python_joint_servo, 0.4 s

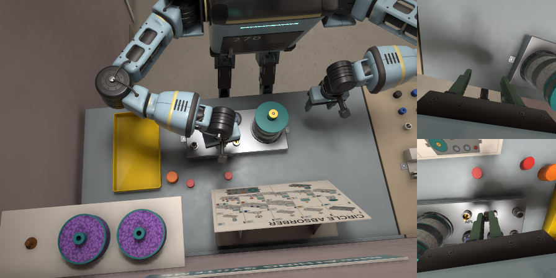R joints 113 41 -97 115 89 -84 64, 431 -165 114, 1 0 -100, 18 -98 0, 12. L joints 123 48 -105 137 -88 80 -90, 328 180 132, 0 0 -100, 4 -100 0, 65. Torso joints 457. Base. Camera 736 -205 1133, -31 0 -95, 7 100 -2
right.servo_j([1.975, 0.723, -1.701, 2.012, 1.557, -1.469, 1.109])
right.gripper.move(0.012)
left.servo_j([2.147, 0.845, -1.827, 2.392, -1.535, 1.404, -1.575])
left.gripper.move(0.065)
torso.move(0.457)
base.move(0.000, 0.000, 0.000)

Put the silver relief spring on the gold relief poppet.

right.servo_j([1.979, 0.579, -1.681, 2.033, 1.571, -1.480, 1.272])
right.gripper.move(0.007)
left.servo_j([2.148, 0.845, -1.826, 2.393, -1.534, 1.405, -1.573])
torso.move(0.456)
